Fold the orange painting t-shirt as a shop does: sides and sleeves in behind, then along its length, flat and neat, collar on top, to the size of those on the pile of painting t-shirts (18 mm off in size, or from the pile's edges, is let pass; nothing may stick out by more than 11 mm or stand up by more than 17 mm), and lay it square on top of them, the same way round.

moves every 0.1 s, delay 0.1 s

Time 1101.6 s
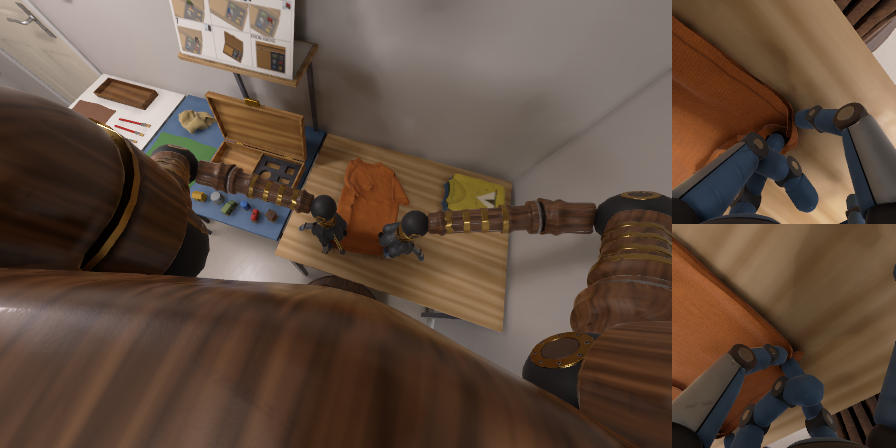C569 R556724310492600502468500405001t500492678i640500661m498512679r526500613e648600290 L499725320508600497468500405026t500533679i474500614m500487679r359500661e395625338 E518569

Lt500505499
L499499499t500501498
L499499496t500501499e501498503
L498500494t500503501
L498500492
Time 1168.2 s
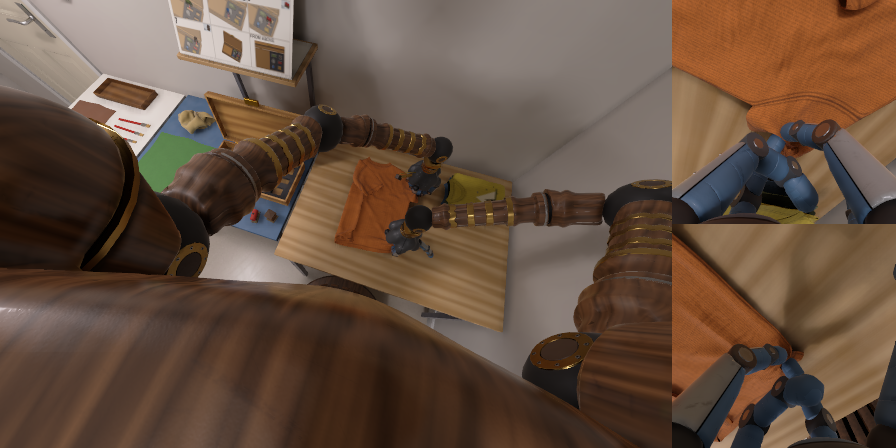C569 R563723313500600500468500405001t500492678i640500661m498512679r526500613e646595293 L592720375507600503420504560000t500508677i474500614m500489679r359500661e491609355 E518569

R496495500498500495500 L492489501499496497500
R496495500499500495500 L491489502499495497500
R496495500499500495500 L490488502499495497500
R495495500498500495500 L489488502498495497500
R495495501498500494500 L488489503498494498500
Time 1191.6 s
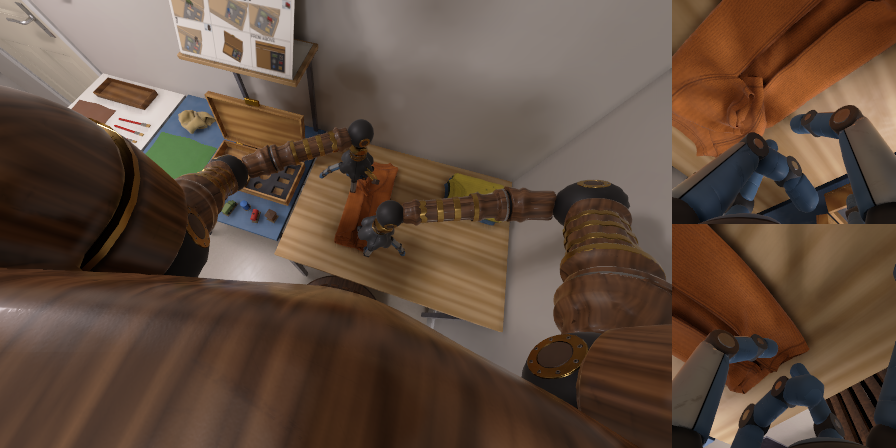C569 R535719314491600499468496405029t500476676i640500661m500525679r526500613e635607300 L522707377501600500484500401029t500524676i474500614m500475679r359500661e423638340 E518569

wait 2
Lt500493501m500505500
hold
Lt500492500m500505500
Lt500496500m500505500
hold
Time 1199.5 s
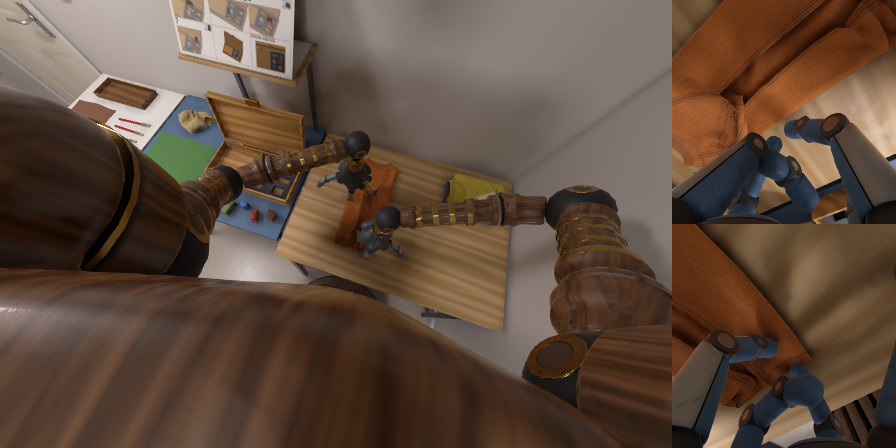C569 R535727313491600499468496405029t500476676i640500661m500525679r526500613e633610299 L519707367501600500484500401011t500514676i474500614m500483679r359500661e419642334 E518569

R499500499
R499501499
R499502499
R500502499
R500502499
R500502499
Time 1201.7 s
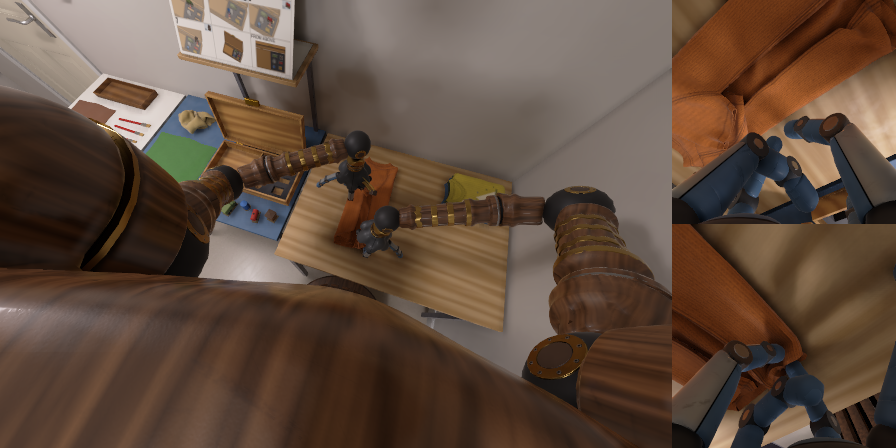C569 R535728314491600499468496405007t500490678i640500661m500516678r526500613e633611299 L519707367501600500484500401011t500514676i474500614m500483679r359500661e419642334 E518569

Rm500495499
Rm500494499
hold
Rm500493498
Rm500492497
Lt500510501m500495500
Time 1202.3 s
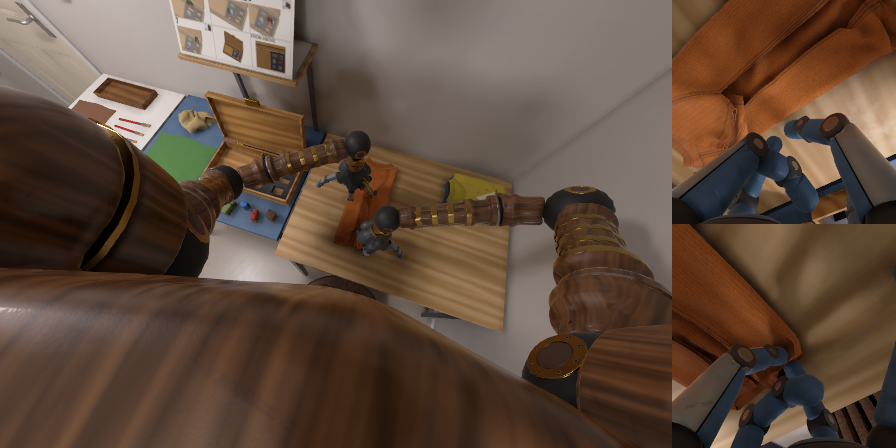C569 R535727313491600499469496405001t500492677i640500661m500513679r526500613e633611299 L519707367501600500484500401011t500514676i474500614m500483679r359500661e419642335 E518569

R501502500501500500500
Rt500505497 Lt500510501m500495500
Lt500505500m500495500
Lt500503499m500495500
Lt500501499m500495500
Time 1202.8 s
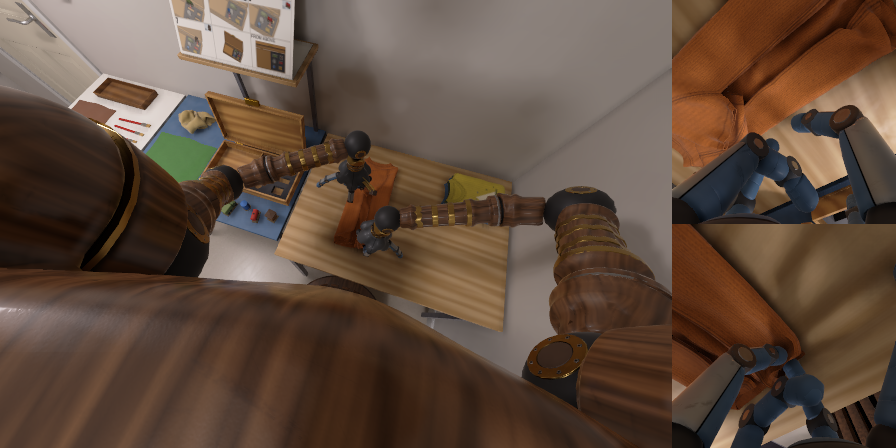C569 R535727314491600499469496405001t500492678i640500661m500512679r526500613e633611299 L519707367501600500484500401029t500526677i474500614m500477679r359500661e419642335 E518569

hold
hold
hold
hold
R501501500 L498500495500501500500
R503500500 L497500490
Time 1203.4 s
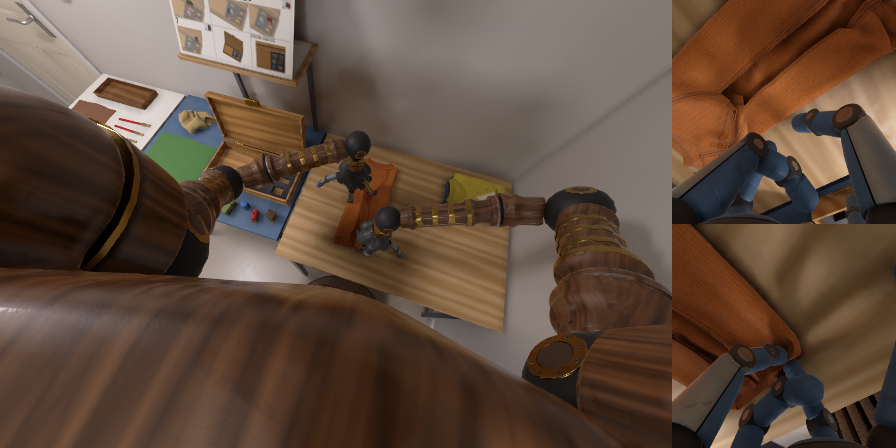C569 R535727313491600499469496405001t500492678i640500661m500512679r526500613e633611299 L519707366501600500484500401034t500526676i474500614m500473679r359500661e419642335 E518569

R504500499501500500500 L496500487500501500500
R504499498502500500500 L496500486500502499500
R505499498 L495501484
R506500498501500500500 L494502483500501499500e492501494
R506500498501500500500 L494502481500502499500
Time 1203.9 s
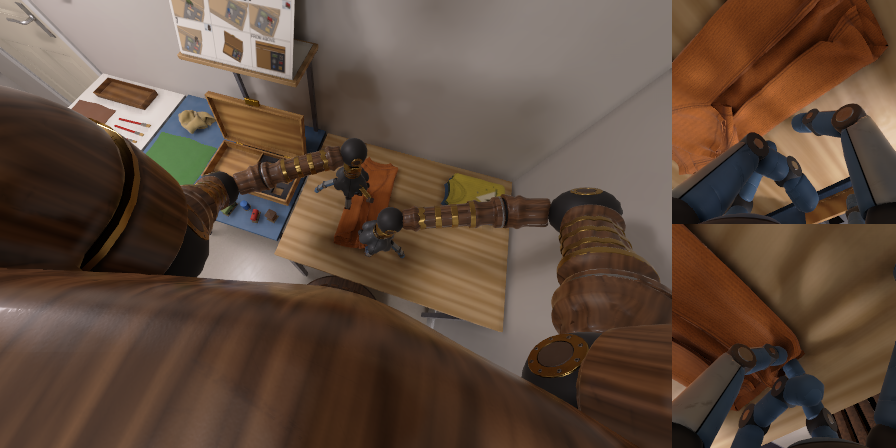C569 R537727313490600501469498405001t500492678i640500661m500512679r526500613e635610298 L517708359502600500481500402034t500526676i474500614m500473679r359500661e416644331 E518569

R506500498502500500500 L494502481
R506500498 L493502480499502499500
R506500498 L493503478499502499500
R505500498501501500500 L493504478499502499500
R504500498 L494504477499502499500
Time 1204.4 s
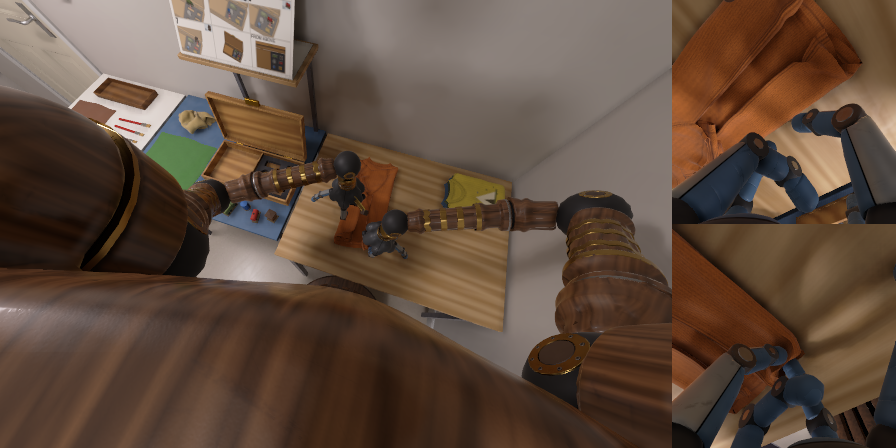C569 R540727313490599503468500405001t500492678i640500661m500512679r526500613e638609295 L513710348504600499478500403034t500526676i474500614m500473679r359500661e410646325 E518569

L493503477500502499500
R501500499 L493503476500502499500
L493504477499503500500
L494505477499503500500
L495505478499502499500
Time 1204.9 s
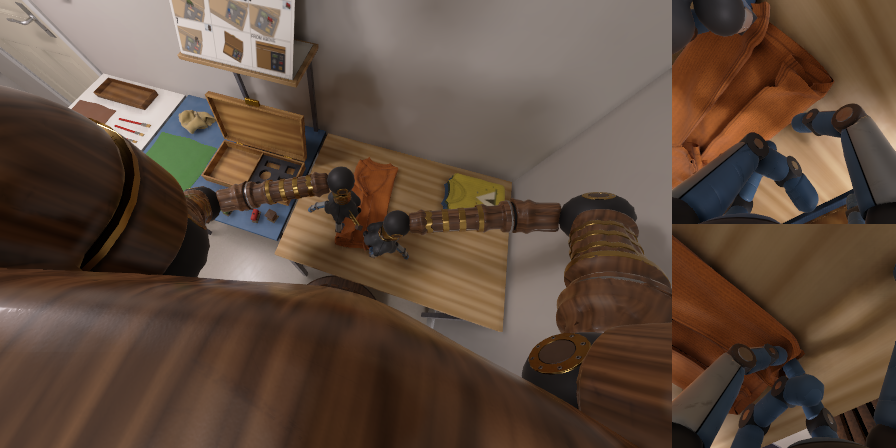C569 R541727313490599504468500405001t500492678i640500661m500512679r526500613e639609294 L510712336506600498473500404034t500526676i474500614m500473679r359500661e404646320 E518569

L495505481
L496506484500502499500
L497507486500502499500
L497508488499501499500
L498510490499501499500
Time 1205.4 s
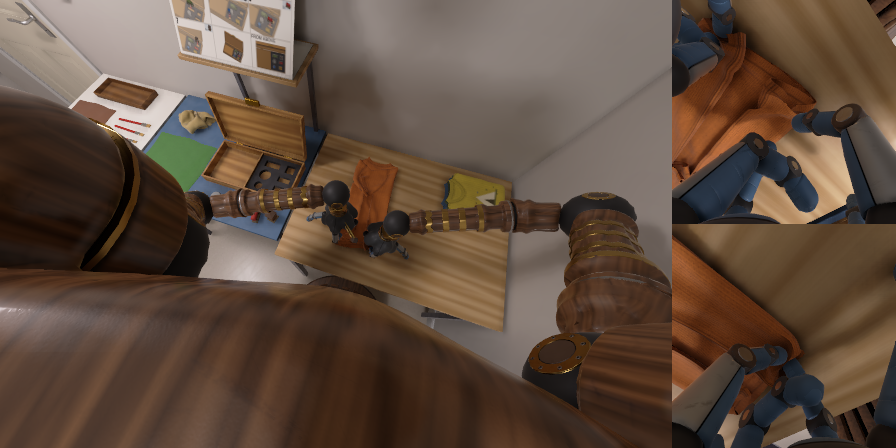C569 R541727313490599504468500405001t500492678i640500661m500512679r526500613e639609295 L508716327508600498470500405034t500526676i474500614m500473679r359500661e399646316 E518569

L499510492500502500500
L499509494
L499506496
L500502498500500499500
hold
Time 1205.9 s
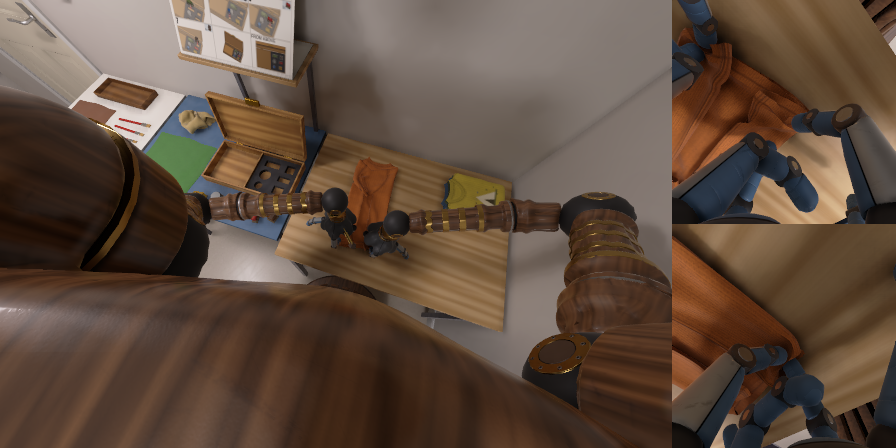C569 R541727313490599504468500405001t500492678i640500661m500512679r526500613e639609294 L507721324508600497469500405034t500526676i474500614m500473679r359500661e398646315 E518569

hold
L500501499
L500504498501500500500
L499507497502500500500
L499508497502500499500
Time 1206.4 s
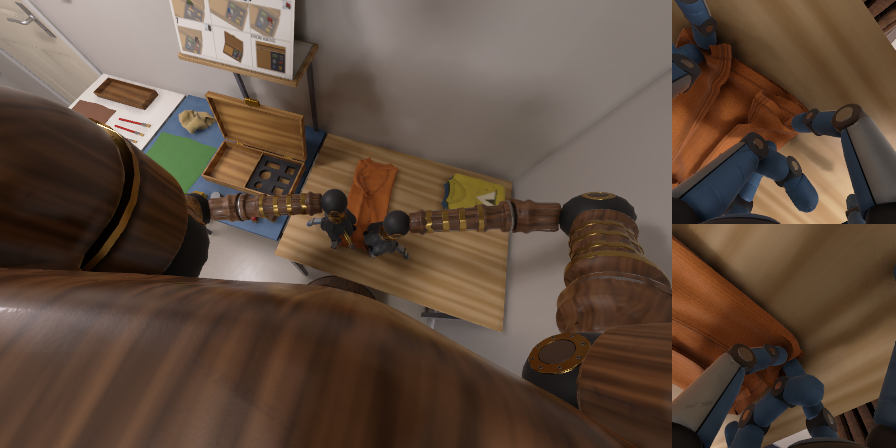C569 R541727313490599504468500405001t500492678i640500661m500512679r526500613e639609294 L507722324509600498469501405034t500526676i474500614m500473679r359500661e398646314 E518569

L499508497502500499500
L499507498502500499500
L500506497
L500505498501500500500
L500503499501500500500
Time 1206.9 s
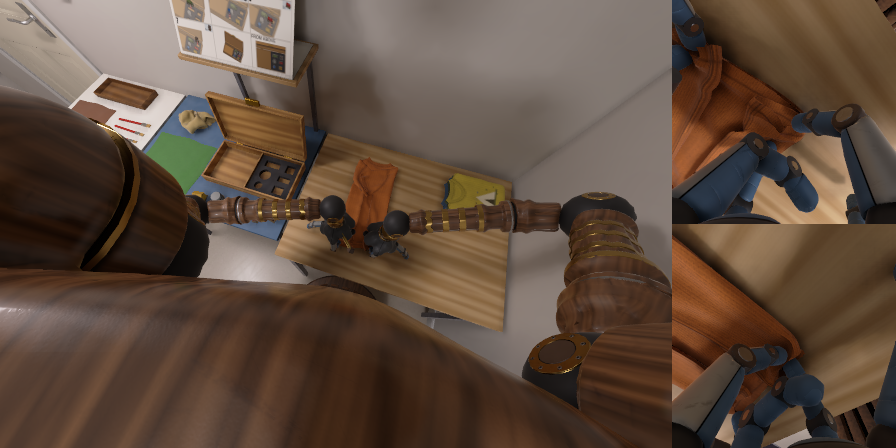C569 R541727313490599504468500405001t500492678i640500661m500512679r526500613e639609295 L507726323510599501469504405034t500526676i474500614m500473679r359500661e397646313 E518569

hold
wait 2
L500500498
L500502499
L500502499
L500502499
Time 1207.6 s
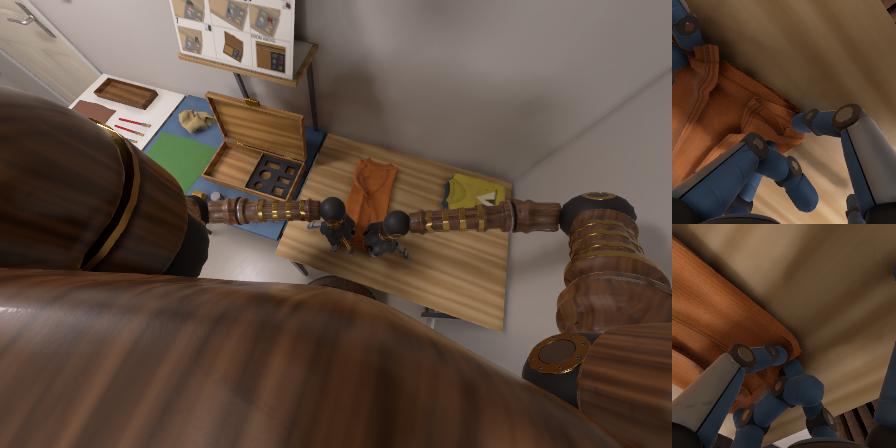C569 R541727313490599504468500405001t500492678i640500661m500512679r526500613e639609295 L507727323510599502469505405034t500526676i474500614m500473679r359500661e397646313 E518569

L501502499
hold
L500501499
hold
L500501499
hold
L500502499
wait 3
Lt500495503m501505500
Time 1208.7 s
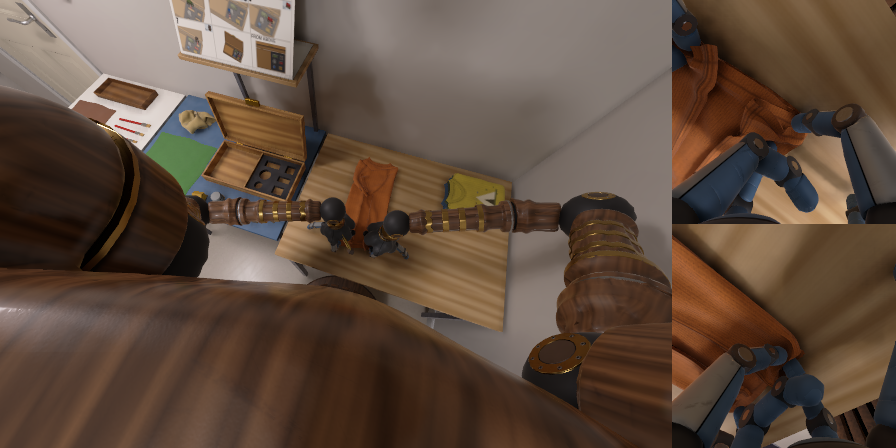C569 R541727313490599504468500405001t500492678i640500661m500512679r526500613e639609295 L507728323510599502469505405033t500526676i474500614m499473678r359500661e397647313 E518569

hold
Lt500495503m500505500
Lt500495503m500505500
Lt500493501m500505500
Lt500490498m500505500
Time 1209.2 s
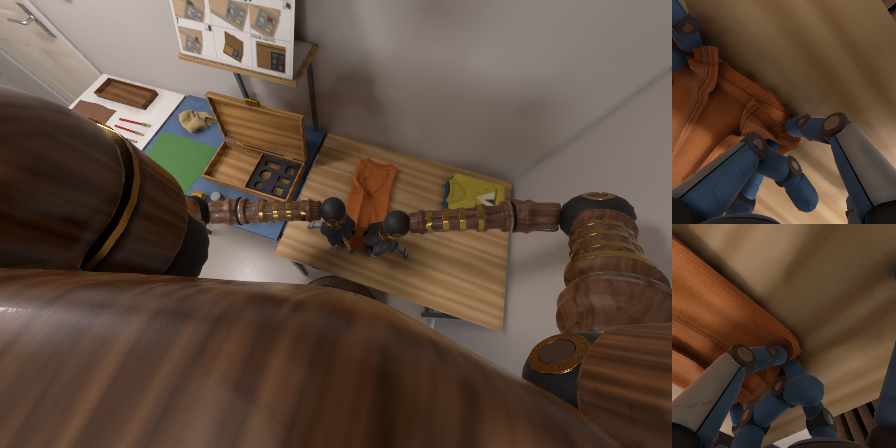C569 R541727313490599504468500405001t500492678i640500661m500512679r526500613e639609295 L507728323510599501468505405017t500515678i474500614m500479679r359500661e397647313 E518569

Lt500490496m500505500
Lm500505500
Lt500495498m499505500
Lm499505500
Lt500498499m499506499
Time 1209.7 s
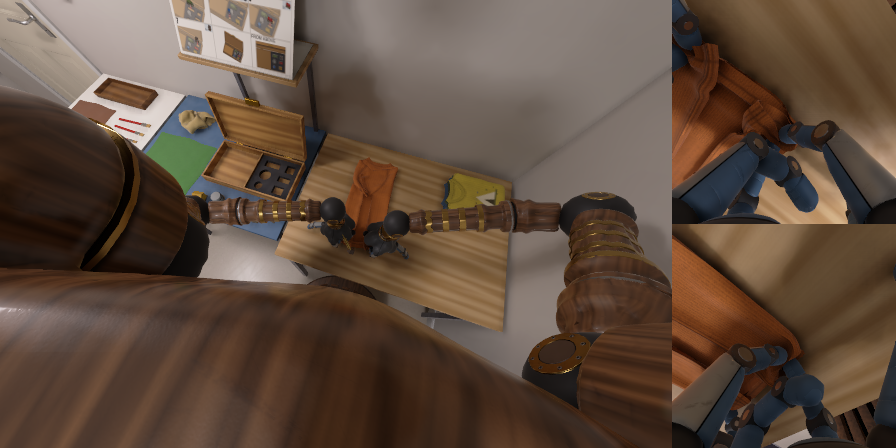C569 R541727313490599504468500405001t500492678i640500661m500512679r526500613e639609295 L507728323511599502469506405002t500505676i474500614m501484679r359500661e397647313 E518569

Lm499508498
R500499499 L499502498m499509497
R500497499 L499500498m499509496
R500494500 L499496498m499509496
R499491500 L499492499499500501500
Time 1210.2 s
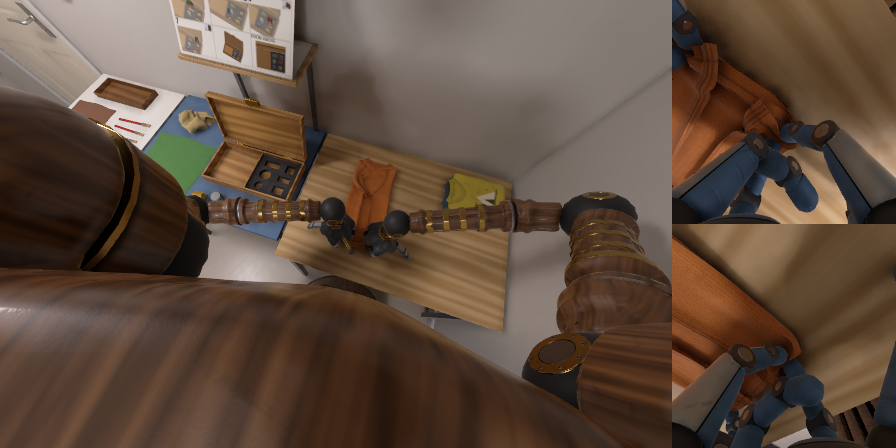C569 R542726313490599504468500405001t500492678i640500661m500512679r526500613e639609295 L507727323510599502469505405001t500506677i474500614m501486680r359500661e397646313 E518569

R499490500 L499489500
R499489500 L499488501498500501500
R500488501 L500487501
R501488502 L500487501
R501489502 L501487503499500501500
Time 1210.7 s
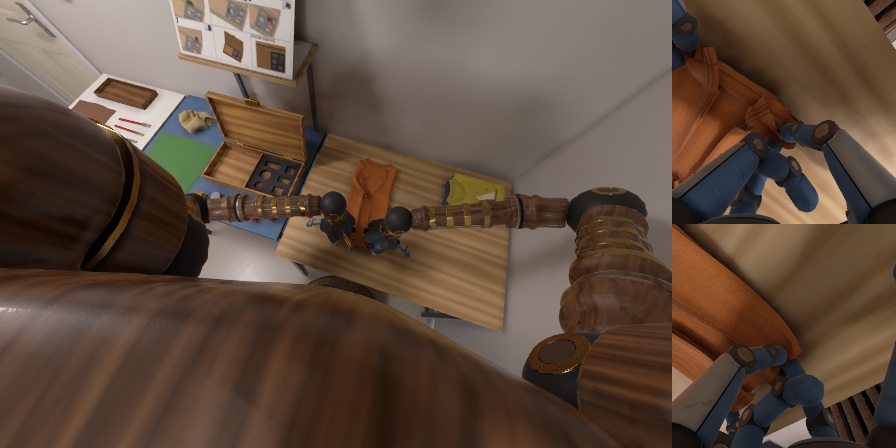C569 R541721314490599504468500405001t500492678i640500661m500512679r526500613e640606295 L507721323509600500468503405001t500507677i474500614m500487680r359500661e397646314 E518569

R501489502 L502488505498500501500
R501490503 L502490505
R501492503 L502492504499500500500
R501493502 L501493503
L501496502
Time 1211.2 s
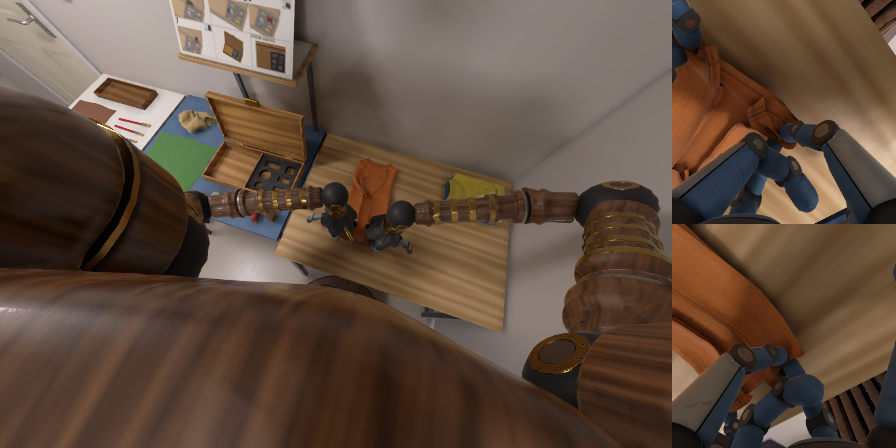C569 R542715315490599504468500405001t500492678i640500661m500512679r526500613e641602297 L508716326508600497469500405000t500507677i474500614m500487680r359500661e398646316 E518569

hold
L500499499
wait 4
L500500500
R500500499
L500500499
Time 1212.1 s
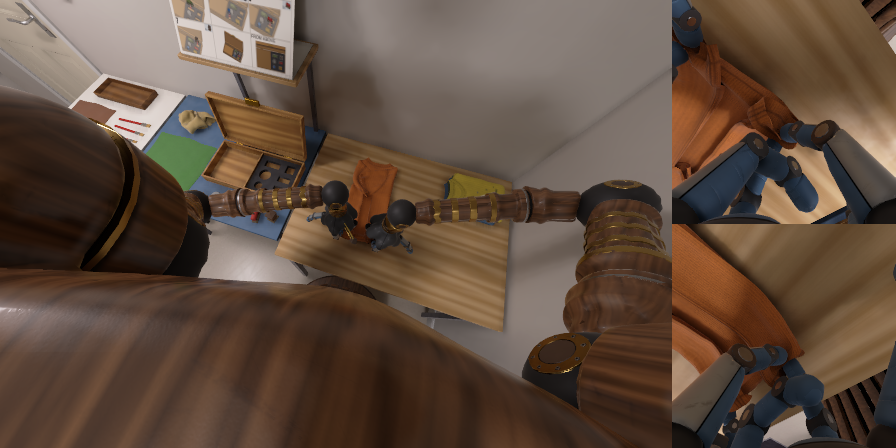C569 R542715316490599504468500405001t500492678i640500661m500512679r526500613e642601297 L508715327508600497468500405000t500507677i474500614m500487680r359500661e398645316 E518569

hold
hold
R500495501 L500495501
R501490503 L501490503
R502487505 L501487505
R502487506 L501487505
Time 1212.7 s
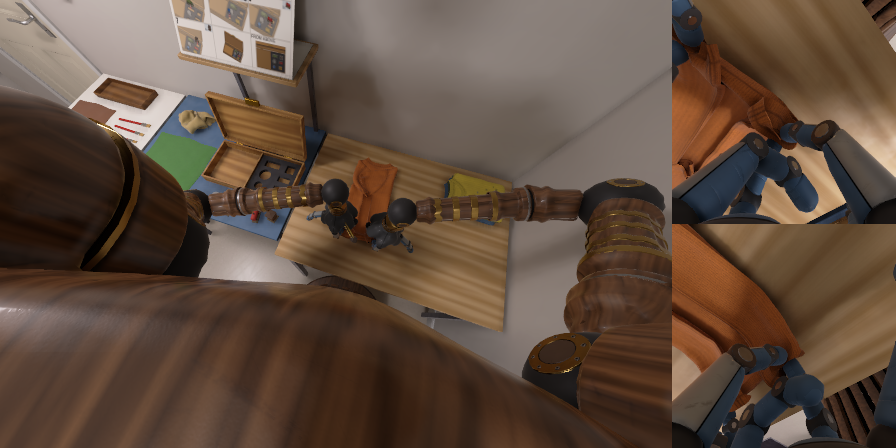C569 R542713316490599504468500405001t500492678i640500661m500512679r526500613e642600297 L508713328509600497468500405000t500507677i474500614m500487680r359500661e399645317 E518569

R502486506 L502487506
R502486506 L503486507
R502485507 L503485508
R503485509 L503485508
R503486509 L503486509
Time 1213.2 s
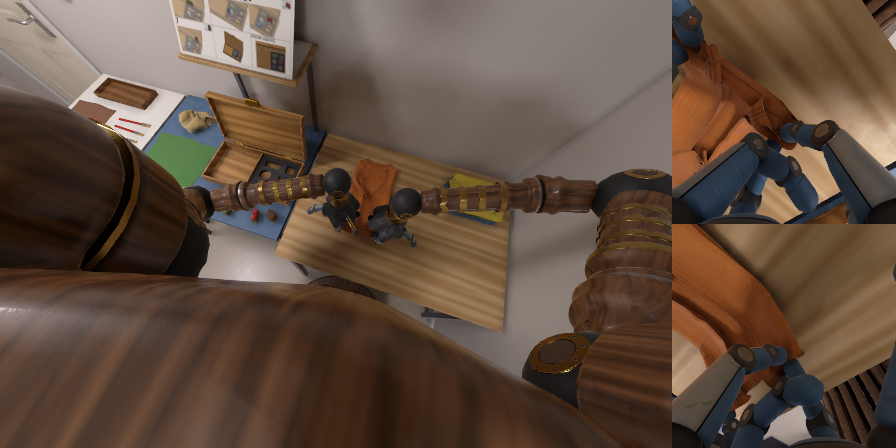C569 R543705321490599504468500405001t500492678i640500661m500512679r526500613e643594299 L509706332509600497468500405000t500507677i474500614m500487680r359500661e400645320 E518569

R503486510 L503486510
R504487511 L503487511
R504488512 L504488512
R505488514 L505489514
R505489515 L505490515
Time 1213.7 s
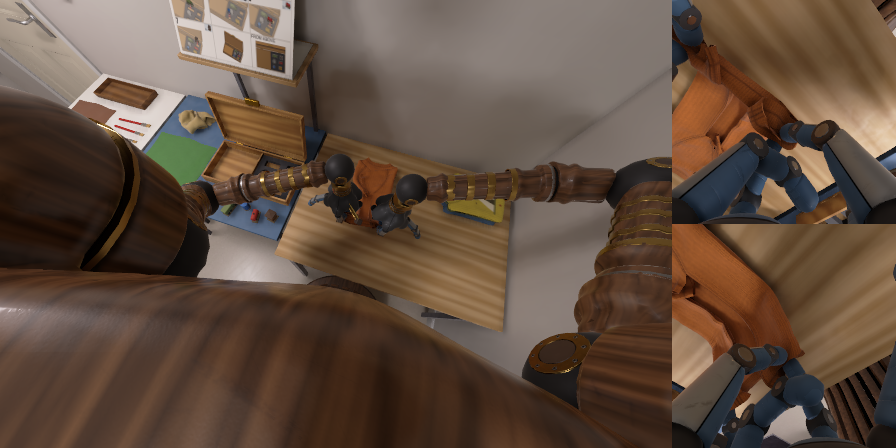C569 R545698327490599504468500405001t500492678i640500661m500512679r526500613e645587300 L511698338509600497468500405000t500507677i474500614m500487680r359500661e404644323 E518569

R505490517 L505490517
R506490519 L506490519
R506490520 L506490520
R506490521 L506490521
R507491522 L507490523
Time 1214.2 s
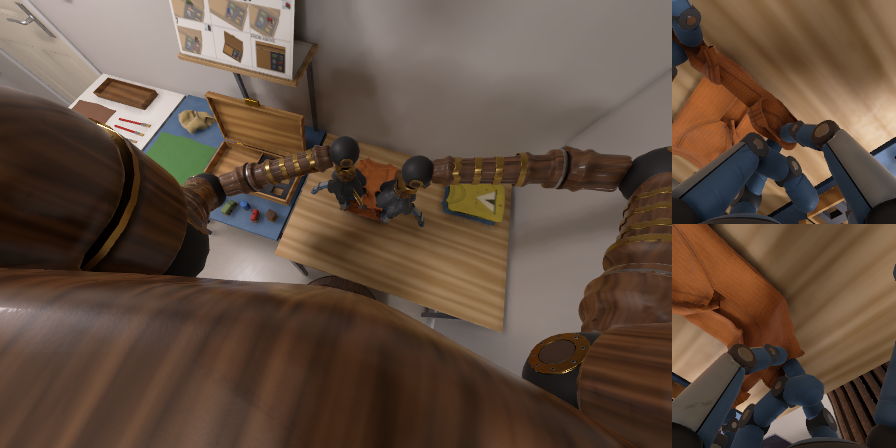C569 R549693337490599503468500405001t500492678i640500661m500512679r526500613e645581301 L514693348508600497468500405000t500507677i474500614m500487680r359500661e408642329 E518569

R507491523 L508491524
R507492524 L507492524
R507493524501500500500 L507493523e510490517
R508494523 L507495523
R508496523 L507496524
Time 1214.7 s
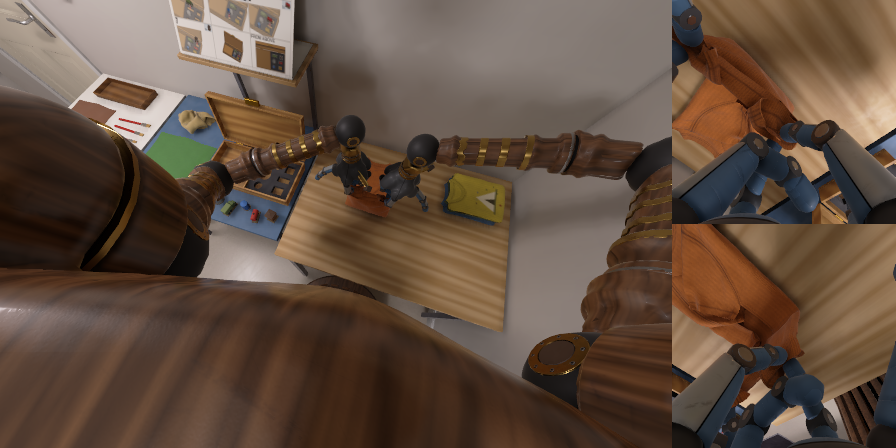C569 R552688350490599504468500405001t500492678i640500661m500512679r526500613e644577303 L518689361508600497468500405000t500507677i474500614m500487680r359500661e414638336 E518569

R507497523e495496506 L507498522
R507499522 L507499521
R507502521 L506502521
R506506520 L506506521
R506509520 L506509521
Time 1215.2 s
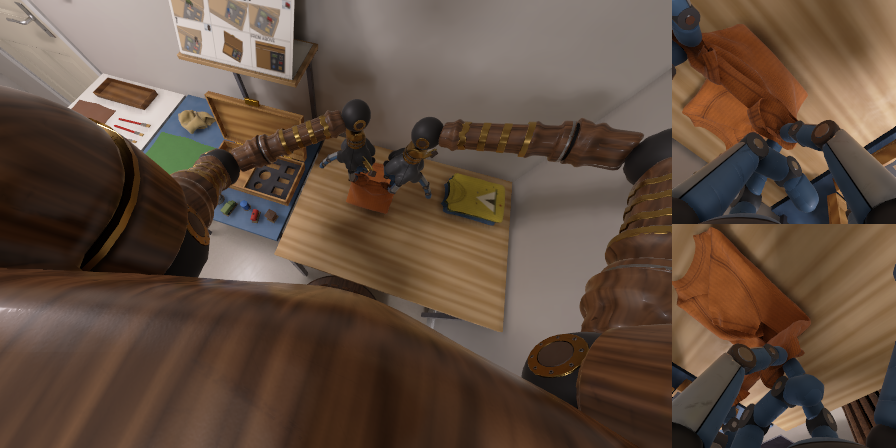C569 R557688363490599504468500405001t500492678i640500661m500512679r526500613e642576306 L522688374508600497468499405000t500507677i474500614m500487680r359500661e419634342 E518569

R506511520 L506511520e511494509
R506512519 L506512519e511494509
R506513519 L505513519501500500500
R506514518 L505514518
R506515517e488510508 L505515517
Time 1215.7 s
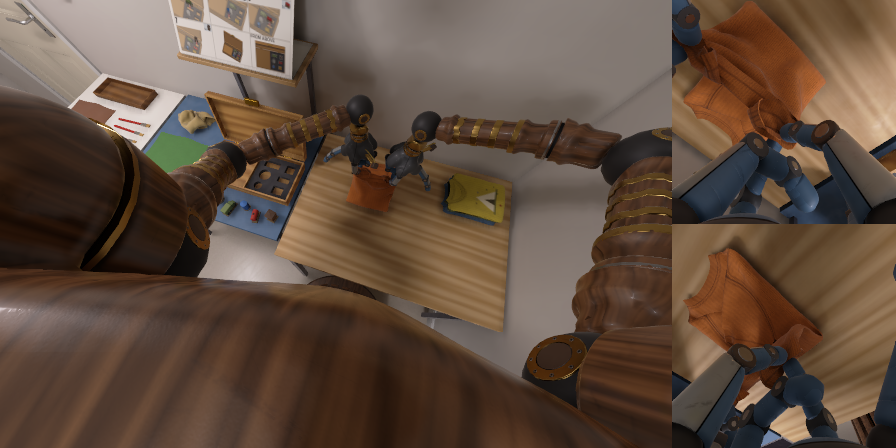C569 R560694375490599504468500405001t500492678i640500661m500512679r526500613e638581308 L525695386508600497468499405000t500507677i474500614m500487680r359500661e424632346 E518569

R505515516 L505515516
R505515516 L505515515
R504514514 L505514514
R504513513 L505513514
R505512513 L504512513
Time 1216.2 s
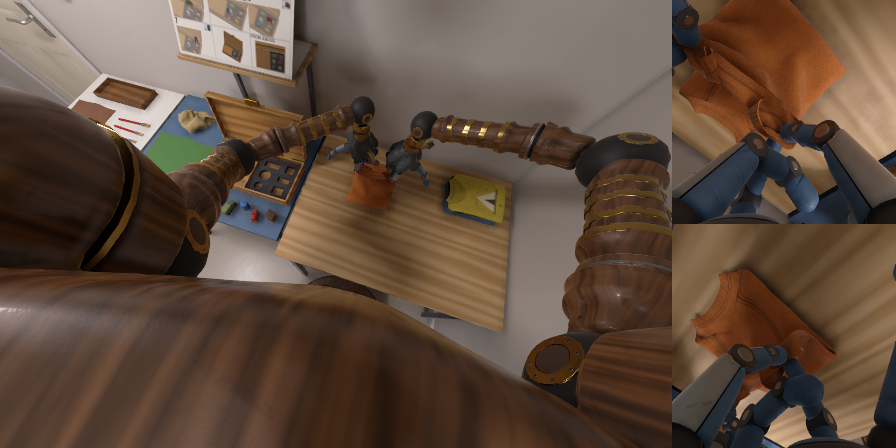C569 R563703384490599504468500405001t500492678i640500661m500512679r526500613e632587311 L528704395508600497468499405000t500507677i474500614m500487680r359500661e430631348 E518569

R504512512 L503512511
R503512510 L503512510
R503511509 L503511509e512496505
R503511508 L503511509e511496505
R502511508 L503511508
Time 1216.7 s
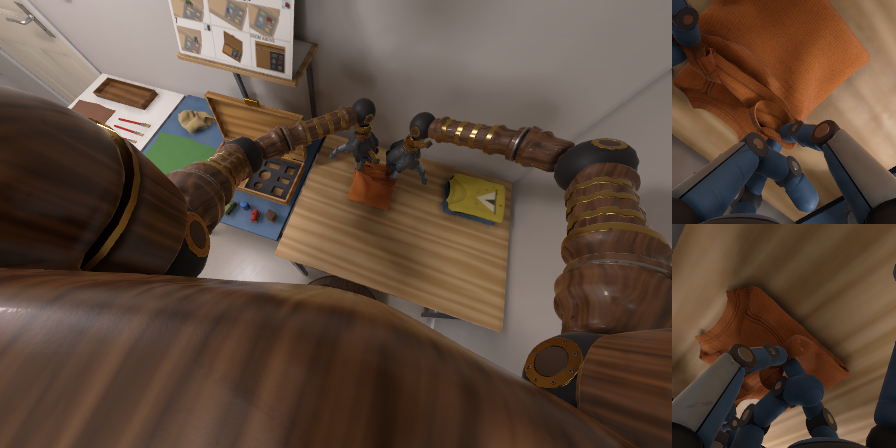C569 R565711391490599504468500405001t500492678i640500661m500512679r526500613e627592313 L530711402508600497468499405000t500507677i474500614m500487680r359500661e436630350 E518569

R502510508e487507507 L502510506
R503509507 L502509506
R502509505 L502509506
R501508504 L501508504
R501504502 L501504502
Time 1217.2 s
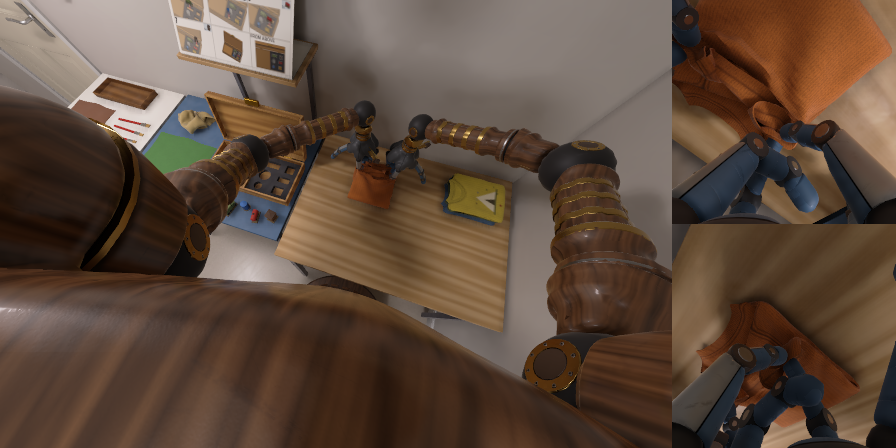C569 R567717395490599504468501405001t500492678i640500661m500512679r526500613e622596315 L532717407508600497468500405000t500507677i474500614m500487680r359500661e441630351 E518569

hold
R500499499
hold
hold
hold
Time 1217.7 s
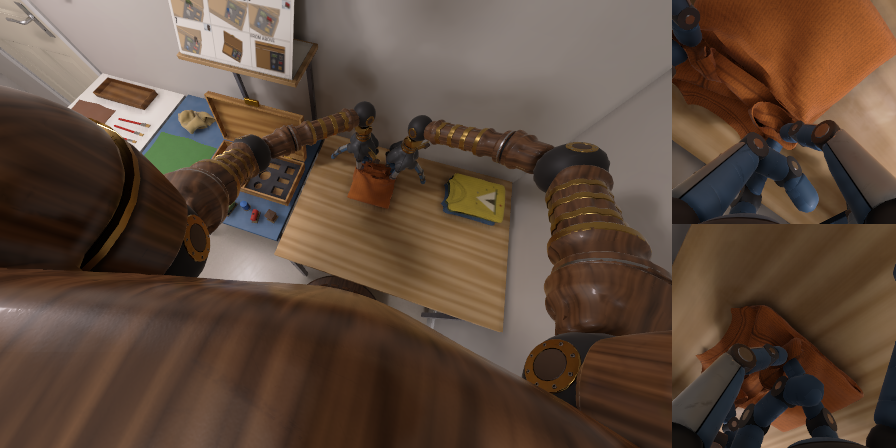C569 R567718396490599504468501405001t500492678i640500661m500512679r526500613e621597315 L532719407508600497468500405000t500507677i474500614m500487680r359500661e441630351 E518569

Lt500510502m500495500
hold
Lt500510502
Lt500510502m500495501
Lt500510501m500495500
Lt500510501m500495500
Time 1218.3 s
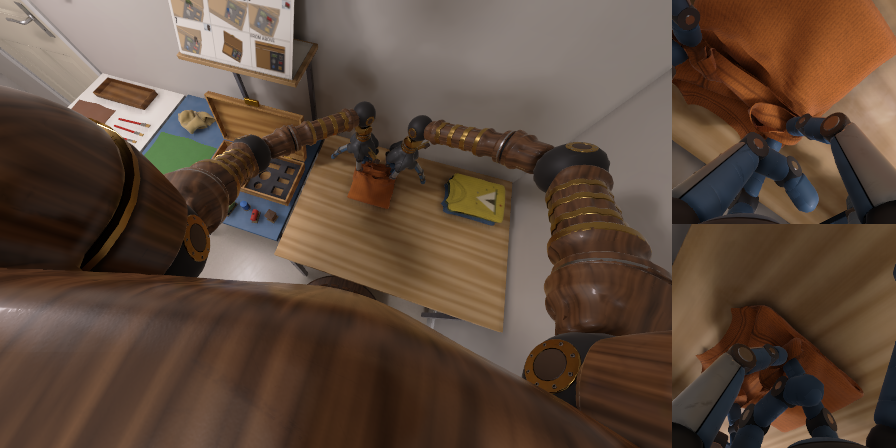C569 R567718396490599504468501405001t500492678i640500661m500512679r526500613e621597315 L532719407508600497468500405018t500519679i474500614m500482680r359500661e441630351 E518569

Lt500510501m500495500
Lt500510500m500495500
Lt500510500m500495500
Lt500505499m500495500
Lt500500498m500495500
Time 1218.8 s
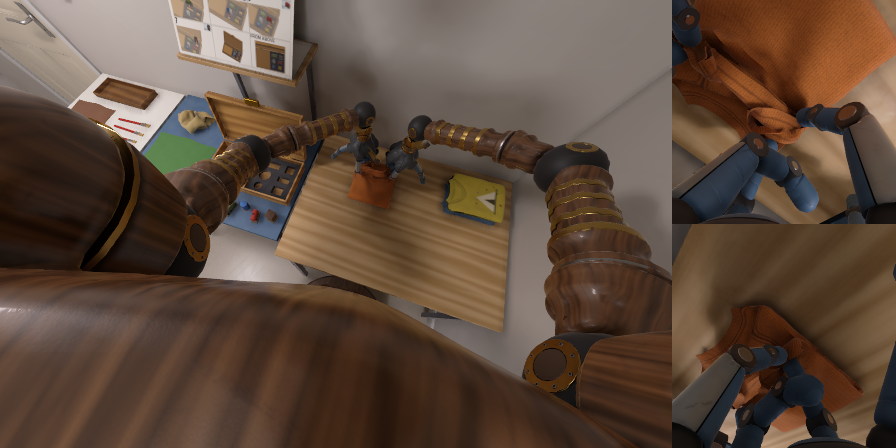C569 R567718396490599504468501405001t500492678i640500661m500512679r526500613e621597315 L532719407508600497468500405041t500535680i474500614m500475680r359500661e441630350 E518569

Lt500497498m500495500
Lt500501500m500496499
Rt500490502m500505500 Lt500502501
hold
Rt500490502
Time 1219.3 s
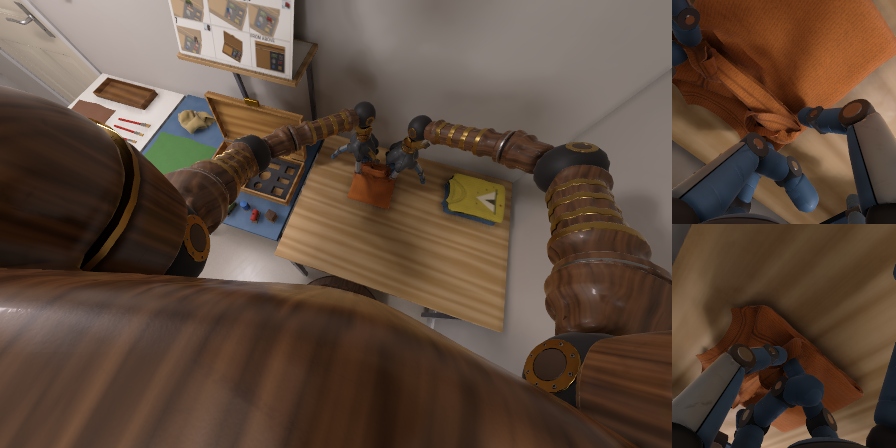C569 R567718396490599504468501405003t500490678i640500661m500512679r526500613e621597315 L532719407508600497468500405049t500537679i474500614m500468679r359500661e441630351 E518569

Rt500490501m500505500
Rt500490501m500505500
Rt500490501m500505500
Rt500490501m500505500
Rt500494500m500505500
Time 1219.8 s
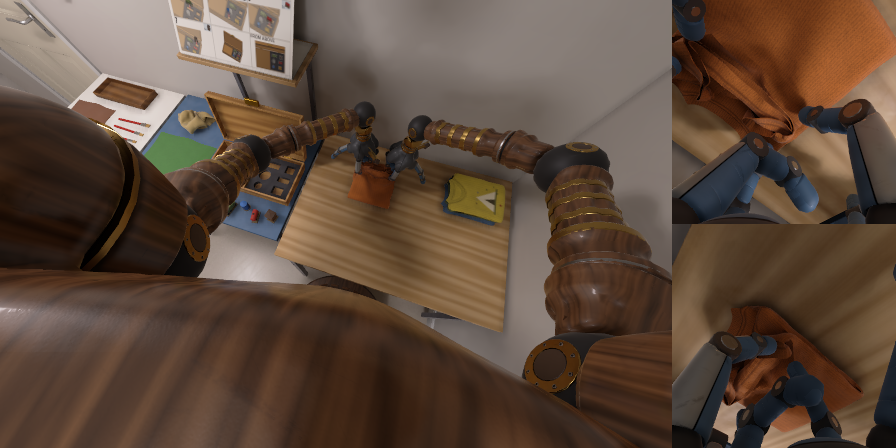C569 R567718396490599504468501405028t500473680i640500661m500520679r526500613e621597315 L532719407508600497468500405050t500537679i474500614m500468679r359500661e441630351 E518569

Rt500498499m500505500
Rt500501498m500505500
Rt500502498m500505500
Rt500502498m500505500
Rt500499500m500505499
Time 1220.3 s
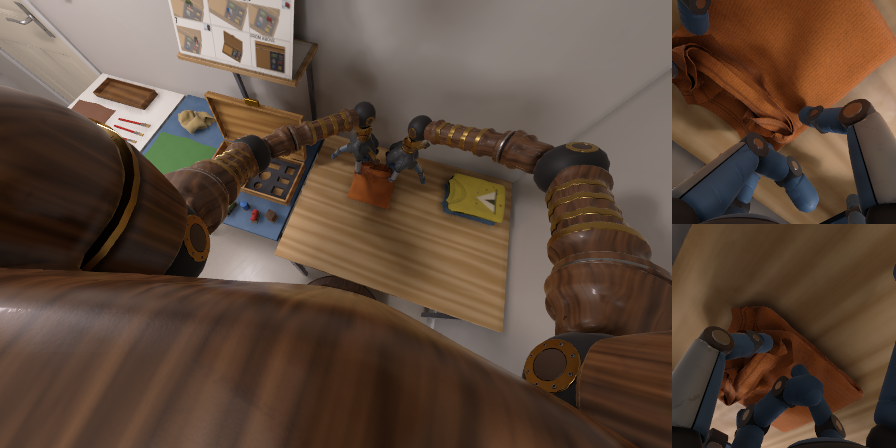C569 R567718396490599504468501405039t500469679i640500661m500527679r526500613e621597315 L532719407508600497468500405050t500537679i474500614m500468679r359500661e441630351 E518569

Rm500506500
Rm500507501
R500498499
hold
hold
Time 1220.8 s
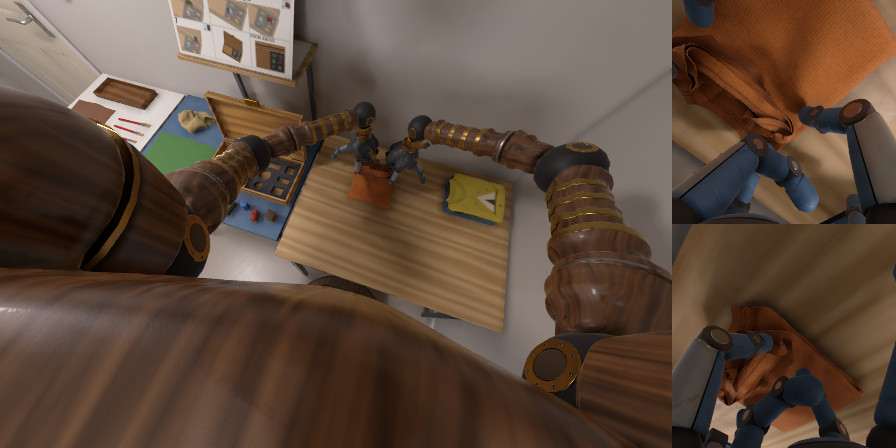C569 R567718396490599504468501405049t500468679i640500661m500536679r526500613e622597315 L532719407508600497468500405050t500537679i474500614m500468679r359500661e441630350 E518569

hold
R499502500500500501500 L501502500499500498500
R499505502500500502500 L502505501499500497500
R499505503501500503500 L502505502499500496500
R499503503502500503500 L503502503499500496500
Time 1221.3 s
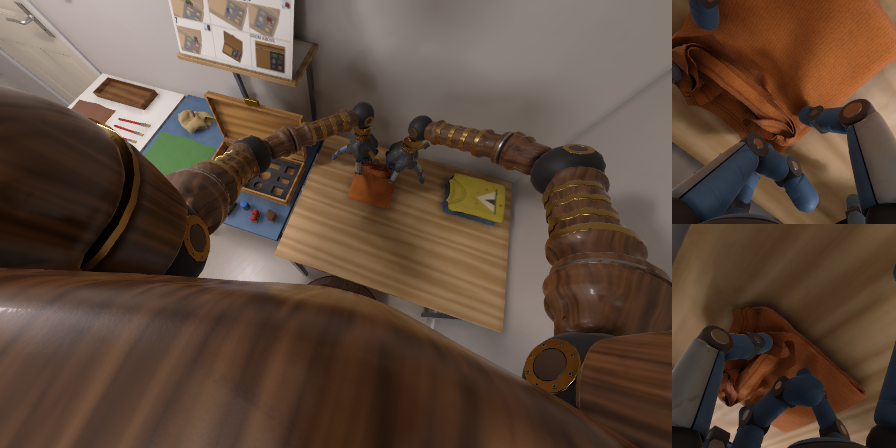C569 R567719397488599504468500405050t500467679i640500661m500537679r526500613e621598315 L533720408511599496468500405050t500537679i474500614m500468679r359500661e442631350 E518569

R499501504502500503500 L503501503499500497500
R500500505501500503500 L503501503499500497500
R501500505501500503500 L503500504500500496500
R501500505502500502500 L503499505500500497500
R500500506502500502500 L502500506500500498500
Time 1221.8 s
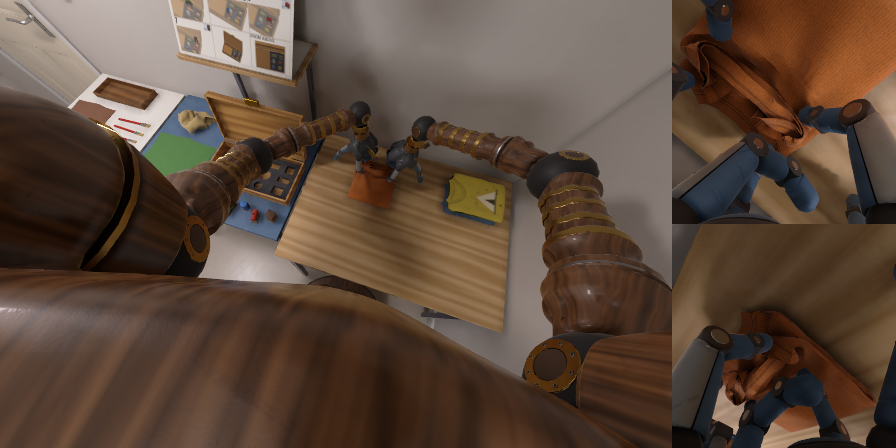C569 R566720401483598506468501405050t500467679i640500661m500537679r526500613e621601314 L535721410518598494468500405050t500537679i474500614m500468679r359500661e442631350 E518569

R501499506502500502500 L503500506501500498500
R501499506 L503500505
R501499506501500500500 L502499505501500499500
R501500505502500499500 L502499505
R502500505 L502499506502499499500
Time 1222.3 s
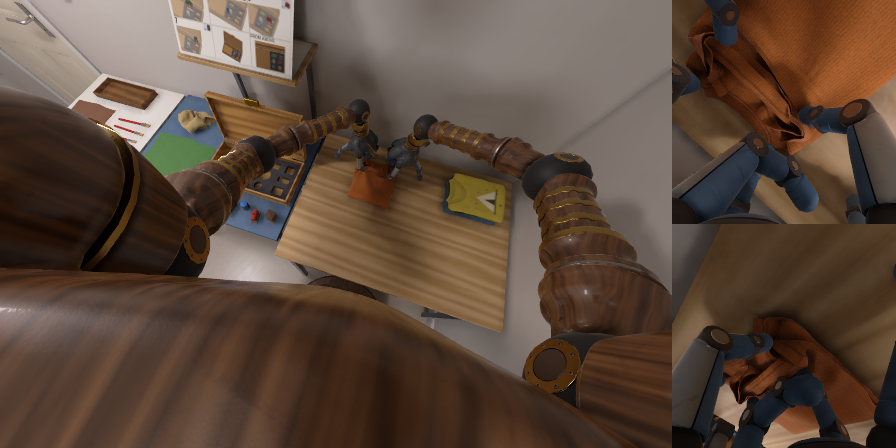C569 R567721405481598509468502405050t500467679i640500661m500537679r526500613e619603314 L537722414520598495468502405050t500538679i474500614m500468679r359500661e445631350 E518569

R501499505 L502499505
R501499505501500500500 L502499504
R501499504e492500505 L502499504501500500500
R501499504501500500500 L501500504
R501499504502500499500 L501500503501500500500
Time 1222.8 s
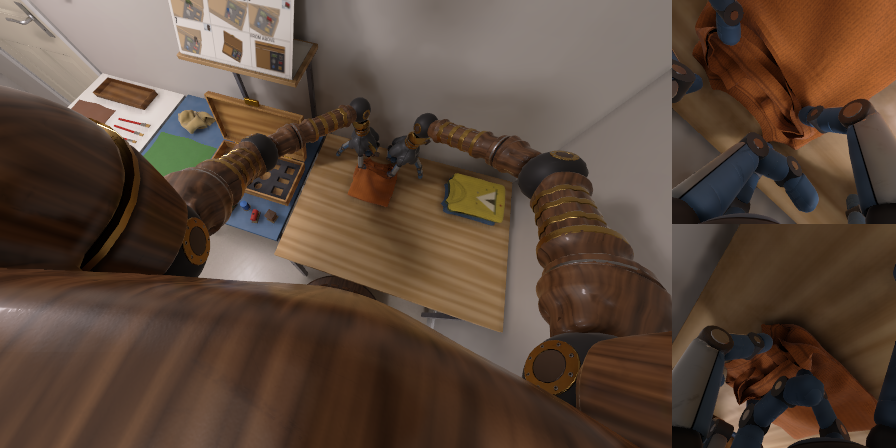C569 R568721408481598511468504405050t500467679i640500661m500537679r526500613e618603315 L538722417521598497469504405050t500538679i474500614m500468679r359500661e447630351 E518569

R501499502 L501499502
R501499501 L500499501501500499500
hold
hold
hold
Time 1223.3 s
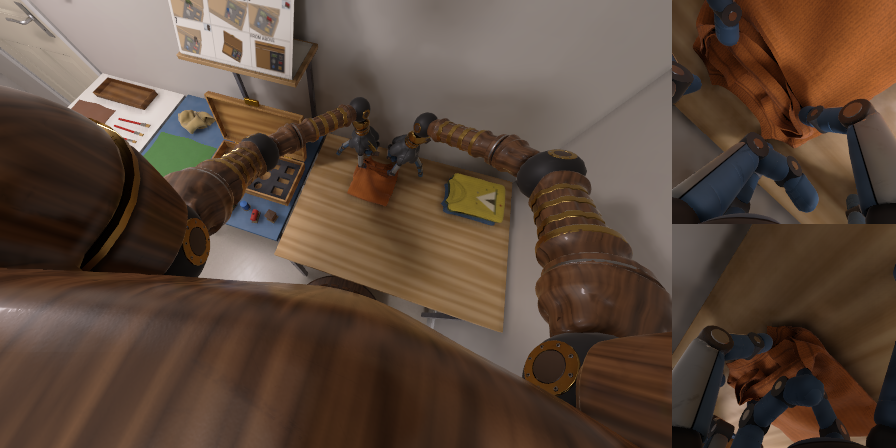C569 R568721409482598512468506405050t500467679i640500661m500537679r526500613e617603315 L538722419522598498469505405050t500538679i474500614m500468679r359500661e447630351 E518569

hold
hold
L500498498
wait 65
R500497499 L500497499e505494504
R500496499 L500496499e504494505
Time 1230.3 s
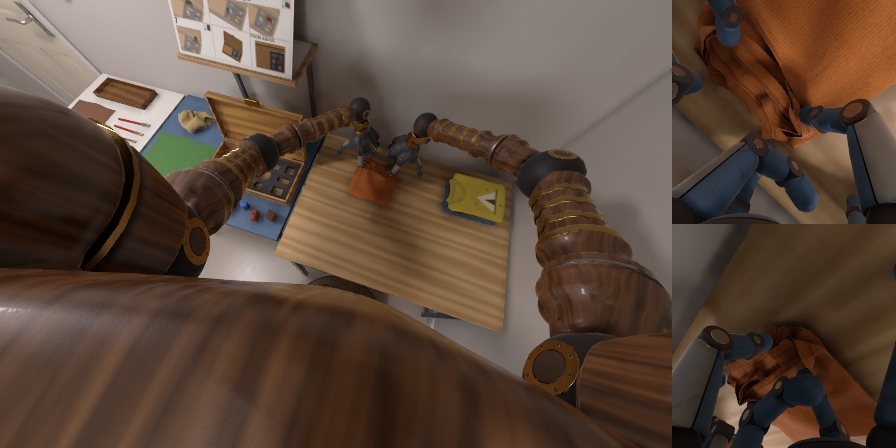C569 R568721409482598512468506405050t500467679i640500661m500537679r526500613e617603315 L538722419522598498469505405050t500538679i474500614m500468679r359500661e447630351 E518569

R500496500 L499495500
R500496501 L500495500
R501496502 L501495502
R501498503 L501497502
R501499504 L501498503
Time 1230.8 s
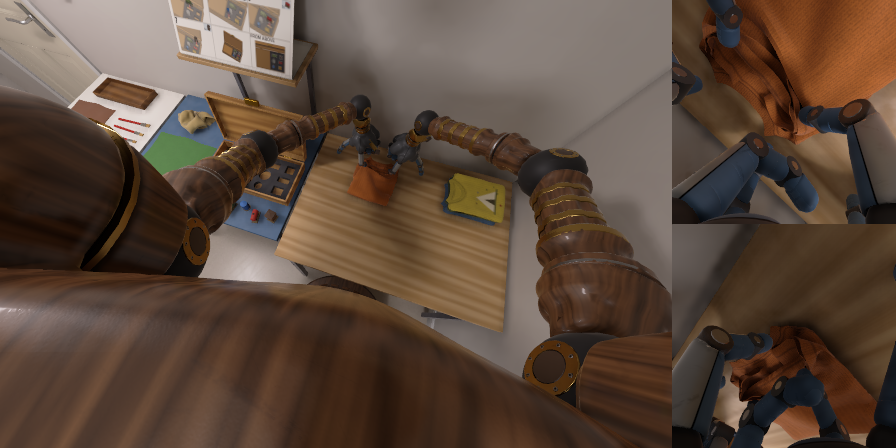C569 R569720411482598512468506405050t500467679i640500661m500537679r526500613e617602316 L539720420522598498469505405050t500538679i474500614m500468679r359500661e447628352 E518569

R501499504 L501498505
R502498504 L501498505
R501498504 L502499505
R501499504 L502499504
R502499503 L501499504
